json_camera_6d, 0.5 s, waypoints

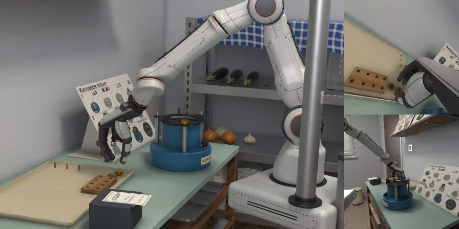R -183 138 1839, 2 97 25, -82 -13 55, 35, tips 21 39 177, 33 95 179, 9 94 178, -14 57 94, -30 56 84. Base. Camera 607, 2 -98 -21
{"arm": {"position": [-0.183, 0.138, 1.839], "rotation": [-0.566, 0.220, -0.795, -0.824, -0.125, 0.552], "gripper": 0.035, "thumb": [0.021, 0.039, 0.177], "index": [0.033, 0.095, 0.179], "middle": [0.009, 0.094, 0.178], "ring": [-0.014, 0.057, 0.094], "little": [-0.030, 0.056, 0.084]}, "base": [0.000, 0.000, 0.000]}

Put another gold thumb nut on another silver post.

{"arm": {"position": [-0.194, 0.166, 1.841], "rotation": [-0.541, 0.213, -0.814, -0.841, -0.132, 0.525], "gripper": 0.035, "thumb": [0.021, 0.039, 0.177], "index": [0.033, 0.095, 0.178], "middle": [0.009, 0.094, 0.178], "ring": [-0.014, 0.057, 0.094], "little": [-0.030, 0.056, 0.084]}, "base": [0.000, 0.000, 0.000]}
